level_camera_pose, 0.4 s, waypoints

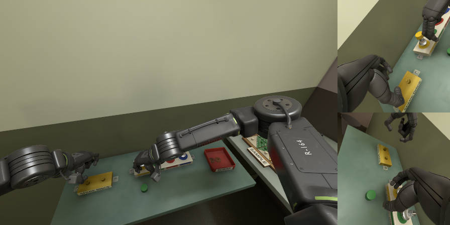R -90 478 293, 1 100 0, -92 0 40, 39, tips 13 13 105, 20 65 105, 6 65 105, -8 34 55, -18 33 50. L -272 437 269, 0 100 0, -14 0 -99, 24, tips 13 -14 91, 14 -65 92, 5 -37 62, -8 -34 55, -18 -32 50. Base. Camera 1323, 0 56 83, 100 0 0
R478619323501600500408500540039t500500500i500500500m500500500r500500500l500500500 L432609317500600500486500401024t500500500i500500500m500500500r500500500l500500500 B500500500

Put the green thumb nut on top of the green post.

R475636317500600500401500512039
